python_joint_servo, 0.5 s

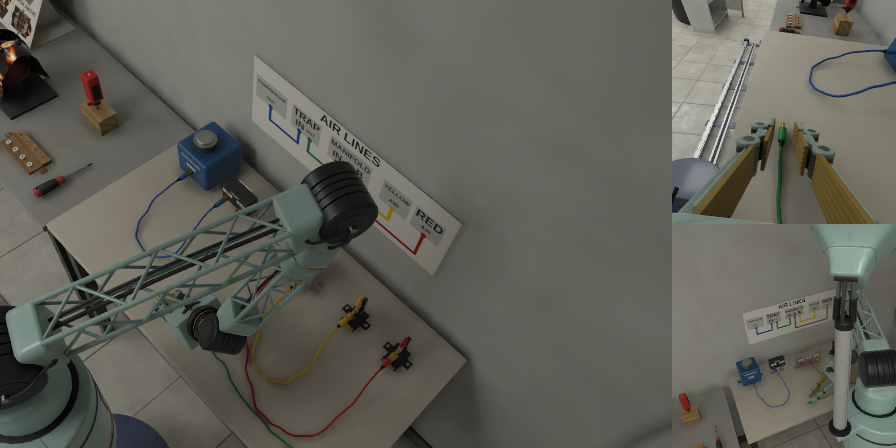R joints 21 72 142 -74 -47 -48, 422 107 873, 4 74 -67, 100 -5 1, 30. Torso joints 332. Base. Camera 46 -584 2455, 48 29 -83, 68 -72 14
arm.servo_j([0.361, 1.264, 2.480, -1.296, -0.823, -0.838])
arm.gripper.move(0.030)
torso.move(0.332)
base.move(0.000, 0.000, 0.000)

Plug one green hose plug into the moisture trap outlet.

arm.servo_j([0.351, 1.261, 2.476, -1.297, -0.808, -0.827])
